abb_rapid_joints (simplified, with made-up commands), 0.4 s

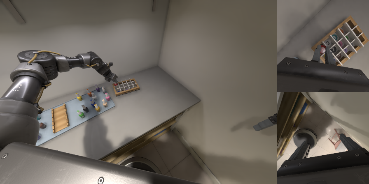R joints -15 116 12 120 -73 19 129, 365 -518 229, 0 0 -100, 0 -100 0, 110. L joints 92 38 -112 75 -46 -2 -71, 702 323 81, 41 -15 -90, -34 -94 0, 15. Torso joints 725. Base. Head 10 48. Camera 128 14 619, 66 12 -74, 17 -98 0
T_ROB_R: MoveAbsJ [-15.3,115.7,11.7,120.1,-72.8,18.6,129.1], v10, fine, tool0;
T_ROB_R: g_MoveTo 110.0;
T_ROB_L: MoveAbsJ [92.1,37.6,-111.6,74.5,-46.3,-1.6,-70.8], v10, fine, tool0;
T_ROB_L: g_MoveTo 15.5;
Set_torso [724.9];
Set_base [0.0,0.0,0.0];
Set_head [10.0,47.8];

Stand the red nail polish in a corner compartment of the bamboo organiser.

T_ROB_R: MoveAbsJ [-15.4,115.7,11.7,120.0,-72.7,18.7,129.1], v10, fine, tool0;
T_ROB_L: MoveAbsJ [91.8,37.5,-111.6,74.3,-46.1,-1.6,-70.8], v10, fine, tool0;
T_ROB_L: g_MoveTo 0.0;
Set_base [0.1,0.0,0.0];
